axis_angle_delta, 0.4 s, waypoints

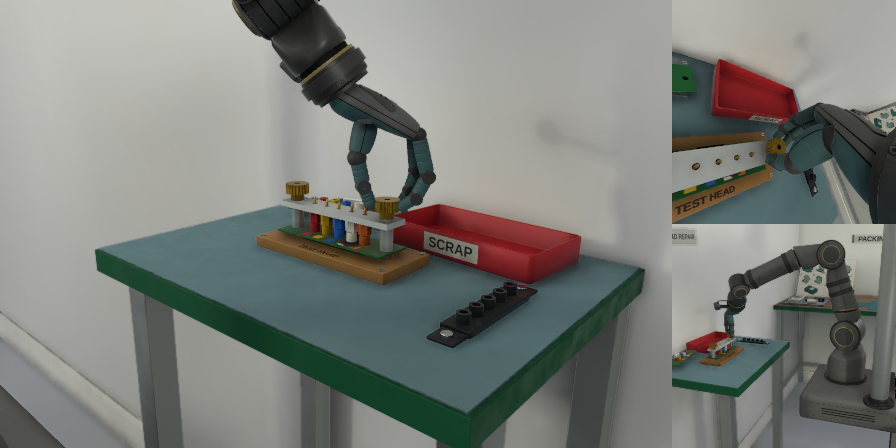R 491 18 73, -1 0 -100, 66 -75 -1, 19, tips 13 23 104, 20 54 105, 5 54 105. Base. Camera 39 -319 206, 72 64 -27, 67 -74 0

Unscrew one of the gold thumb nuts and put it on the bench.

position: -0.1 0.0 0.0; rotation: 0.01 0.00 1.00 45.3; gripper: 0.3; thumb: 0.0 1.4 -0.4; index: -0.1 -0.6 -0.2; middle: 0.0 -0.6 -0.2
base: 0.0 0.0 0.0
